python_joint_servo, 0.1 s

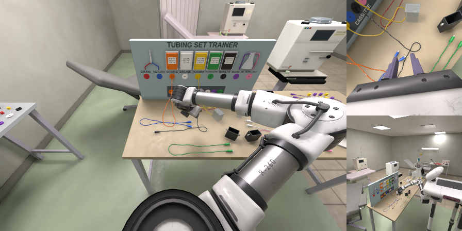R joints 63 109 -98 121 -110 80 105, 743 -111 143, 40 -37 -84, -68 -73 0, 32. Torso joints 680. Base. Head 0 45. Camera 251 0 624, 71 0 -71, 0 -100 0
arm.servo_j([1.105, 1.909, -1.715, 2.111, -1.926, 1.399, 1.837])
arm.gripper.move(0.032)
torso.move(0.680)
base.move(0.000, 0.000, 0.000)
head.move(0.001, 0.786)

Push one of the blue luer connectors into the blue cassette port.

arm.servo_j([0.927, 1.885, -1.785, 2.068, -1.883, 1.606, 2.183])
head.move(0.003, 0.786)
